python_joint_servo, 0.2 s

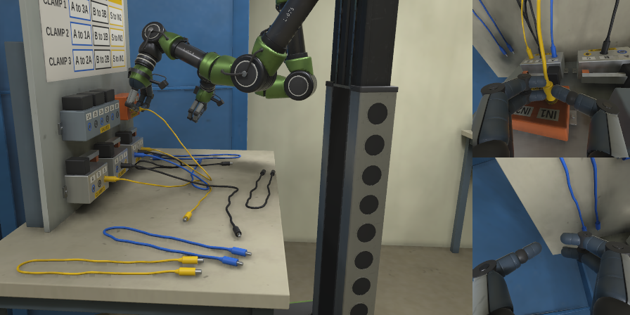R joints 30 -19 122 -39 -80 -87, 349 -452 133, 35 -17 -92, 43 90 0, 26, tips 0 -22 129, 12 21 130, -12 21 130. L joints -40 28 84 -32 -101 -82, 561 -134 218, 16 -30 -94, 49 85 -19, 4, tips 0 8 126, 12 -13 131, -12 -13 131. Torso joints 770. Base. Camera 513 1214 405, -19 -95 -25, -98 20 1
right.servo_j([0.528, -0.327, 2.137, -0.674, -1.399, -1.526])
right.gripper.move(0.026)
right.move_thumb(0.000, -0.022, 0.129)
right.move_index(0.012, 0.021, 0.130)
right.move_middle(-0.012, 0.021, 0.130)
left.servo_j([-0.701, 0.484, 1.472, -0.564, -1.771, -1.433])
left.gripper.move(0.004)
left.move_thumb(0.000, 0.008, 0.126)
left.move_index(0.012, -0.013, 0.131)
left.move_middle(-0.012, -0.013, 0.131)
torso.move(0.770)
base.move(0.000, 0.000, 0.000)

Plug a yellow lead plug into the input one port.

right.servo_j([0.526, -0.323, 2.133, -0.675, -1.400, -1.526])
left.servo_j([-0.689, 0.516, 1.424, -0.560, -1.749, -1.427])
left.gripper.move(0.000)
left.move_thumb(0.000, -0.004, 0.118)
left.move_index(0.012, 0.001, 0.123)
left.move_middle(-0.012, 0.001, 0.123)
